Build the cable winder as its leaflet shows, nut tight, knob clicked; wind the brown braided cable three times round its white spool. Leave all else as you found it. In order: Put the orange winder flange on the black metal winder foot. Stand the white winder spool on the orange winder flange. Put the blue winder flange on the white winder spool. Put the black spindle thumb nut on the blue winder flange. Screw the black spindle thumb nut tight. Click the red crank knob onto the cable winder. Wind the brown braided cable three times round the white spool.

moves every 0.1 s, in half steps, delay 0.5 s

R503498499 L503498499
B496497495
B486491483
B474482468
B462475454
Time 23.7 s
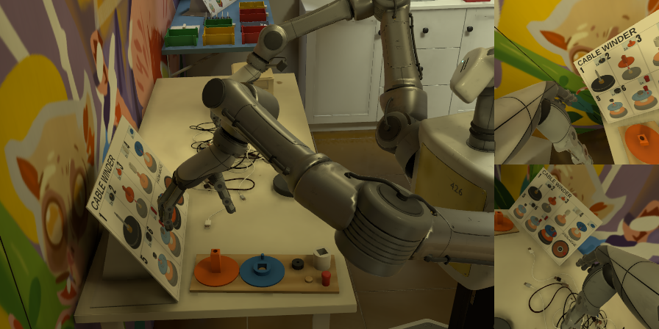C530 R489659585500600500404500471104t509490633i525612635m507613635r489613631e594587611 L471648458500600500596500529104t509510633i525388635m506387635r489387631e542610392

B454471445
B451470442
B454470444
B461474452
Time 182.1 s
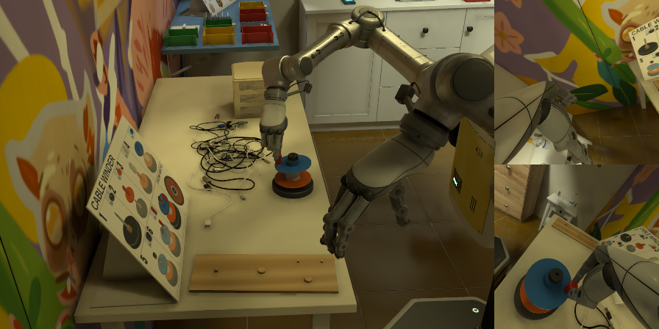C530 R515683576499600498476498403004t516536634i517565635m507549568r489547560e587618653 L538618403499600500590500543104t509510633i525388635m506387635r489387631e623611371

R506504501t505538482
Rt505538482
Rt505538482
Rt505538482
Rt505538482
Rt505538482
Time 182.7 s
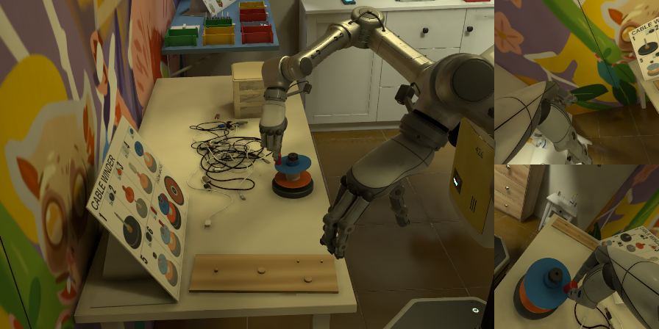C530 R514683576500600498476498403004t516536634i517565635m507549568r489547560e587618653 L538619403500600500590500543104t509510633i525388635m506387635r489387631e623611371

Rt505538482
Rt505538482
Rt505538482
Rt505538482
R502498501t505538482
Rt505538482
Rt505538482
Rt505538482
Rt505538482
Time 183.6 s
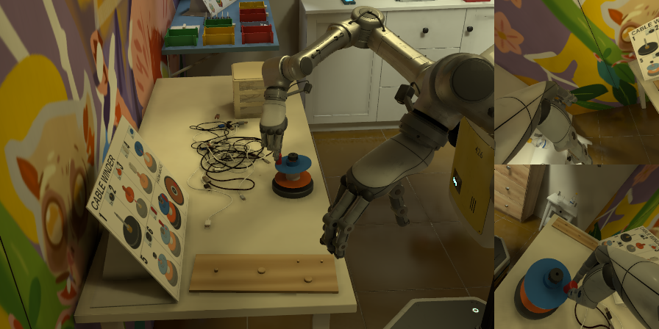C530 R515683576500600498476498403004t516536634i517565635m507549568r489547560e587618653 L538618403500600500590500543104t509510633i525388635m506387635r489387631e623611371

R502498501t505538482
Rt505538482
Rt505538482
Rt505538482
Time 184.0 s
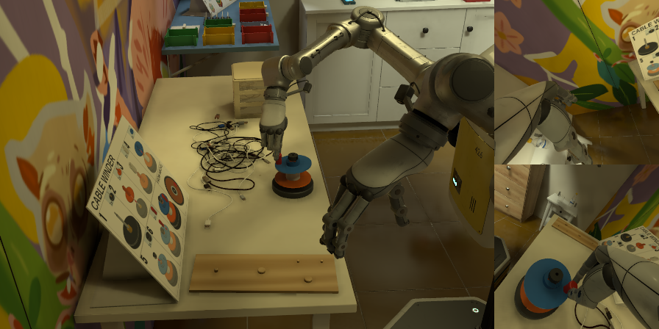C530 R515683576500600498476498403004t516536634i517565635m507549568r489547560e587618653 L538618403500600500590500543104t509510633i525388635m506387635r489387631e623611371

Rt502524491i504477491
Rt500504499i500496499
Rt500499500i500501500
hold
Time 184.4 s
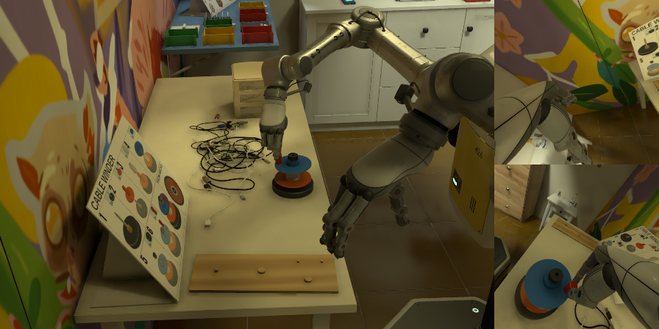C530 R515683576500600498476498403004t516536634i517565635m507549568r489547560e587618653 L538618403500600500590500543104t509510633i525388635m506387635r489387631e623611371

Rt500500499
Rt500500499i500500499
Rt500497500i500503500
Rt499492500i500508500m500501503r500498504
Rt498489500i499512500m500498507r500499505
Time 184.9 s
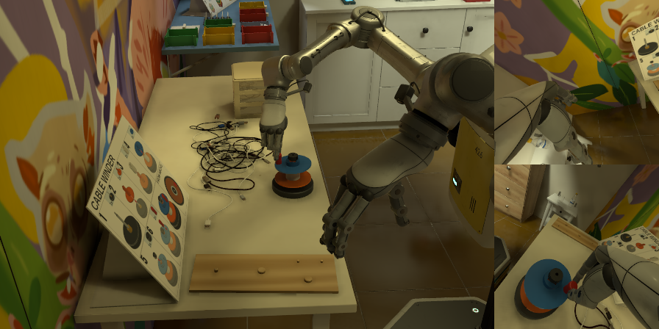C530 R515683576500600498476498403007t516534634i517567636m507549568r489547560e587618653 L538618403500600500590500543104t509510633i525388635m506387635r489387631e623611371

Rt498489500i499512500m500499505r500499506
Ri500507500m499498508r500499506
Ri500502500m499500506r500499505
Rt500499500m500500506r500498504
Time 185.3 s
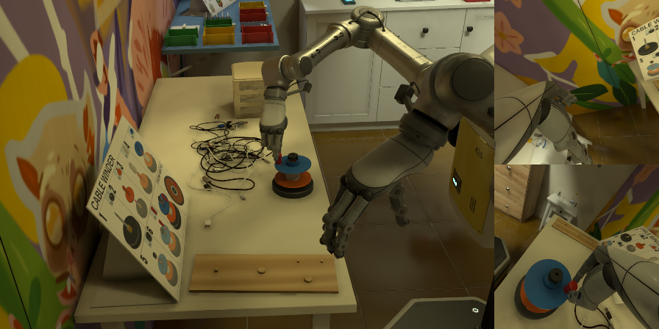C530 R515683576500600498476498403010t516532634i517569635m507549568r489547560e587618653 L538618403500600500590500543104t509510633i525388635m506387635r489387631e623611371

hold
R502494501m500500501
R502480501
R503462499
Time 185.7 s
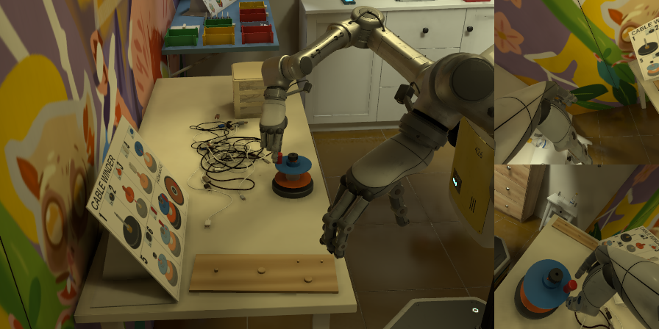C530 R515683576500600498476498403027t514521634i516581635m507547576r489545568e587618653 L538618403500600500590500543104t509510633i525388635m506387635r489387631e623611371

R501446498
R493442491498504499500
R482446480500512500500
R467456465500524500500
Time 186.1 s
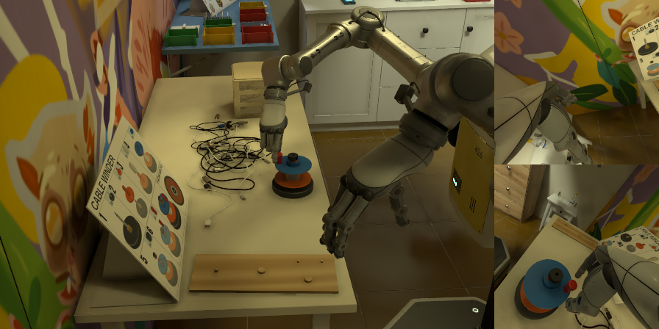C530 R515682576500600498476498403028t514520634i516581635m507547580r489543571e587617653 L538618403500600500590500543104t509510633i525388635m506387635r489387631e623611371

R449466445501538498500e462468459
R434474431502548501500e449462445
R427478423502552501500e443460434
R428480421501552503500
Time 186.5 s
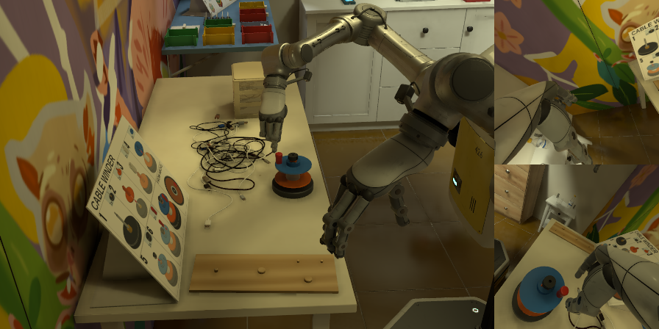C530 R513671575500600498474498403027t514520634i516581635m507547580r489543571e587614652 L538618403499600500590500543104t509510633i525388635m506387635r489387631e623611371

R431480427501548503500
R441482438501542503500
R459488455501530503500
R476494474500518504500
